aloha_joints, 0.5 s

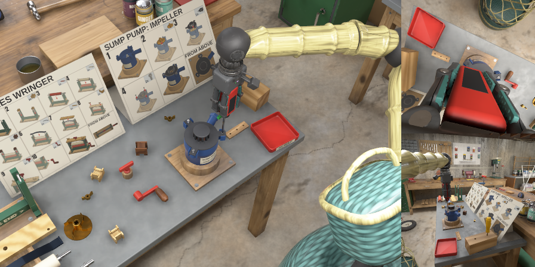R joints 116 39 86 109 113 95 -124, 644 -83 288, 0 0 -100, -25 97 0, 42. Torso joints 523. Base. Camera -73 480 1371, 49 -33 -80, -52 -85 3
[2.031, 0.681, 1.504, 1.903, 1.980, 1.662, -2.167, 0.37, 0.523, 0.000, 0.000, 0.000]

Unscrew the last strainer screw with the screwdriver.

[2.018, 0.682, 1.497, 1.906, 1.976, 1.654, -2.170, 0.28, 0.522, 0.000, 0.000, 0.000]
